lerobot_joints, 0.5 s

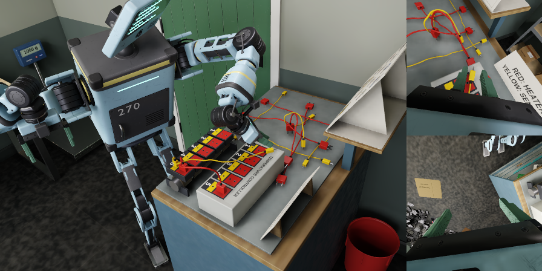R joints 138 77 -80 124 -63 115 -126, 321 -367 310, 0 0 -100, 0 100 0, 110. L joints 133 27 -125 97 76 -98 -42, 551 288 153, 22 67 -70, 95 -31 0, 30. Torso joints 449. Base. Camera 1303 -342 936, -71 36 -60, 52 85 -11
{"right_j1.pos": 137.9, "right_j2.pos": 77.4, "right_j3.pos": -79.8, "right_j4.pos": 124.4, "right_j5.pos": -63.1, "right_j6.pos": 115.2, "right_j7.pos": -126.3, "right_grip.pos": 100, "left_j1.pos": 133.2, "left_j2.pos": 26.6, "left_j3.pos": -124.5, "left_j4.pos": 97.4, "left_j5.pos": 76.0, "left_j6.pos": -97.5, "left_j7.pos": -42.0, "left_grip.pos": 27, "t1.pos": 448.7, "forward.pos": 0.0, "left.pos": 0.0, "turn_left.pos": 0.0}

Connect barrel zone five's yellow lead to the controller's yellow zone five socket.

{"right_j1.pos": 137.9, "right_j2.pos": 77.4, "right_j3.pos": -79.8, "right_j4.pos": 124.4, "right_j5.pos": -63.1, "right_j6.pos": 115.2, "right_j7.pos": -126.3, "right_grip.pos": 100, "left_j1.pos": 129.4, "left_j2.pos": 26.2, "left_j3.pos": -125.5, "left_j4.pos": 96.7, "left_j5.pos": 73.4, "left_j6.pos": -95.7, "left_j7.pos": -39.7, "left_grip.pos": 27, "t1.pos": 448.6, "forward.pos": 0.0, "left.pos": 0.0, "turn_left.pos": 0.0}
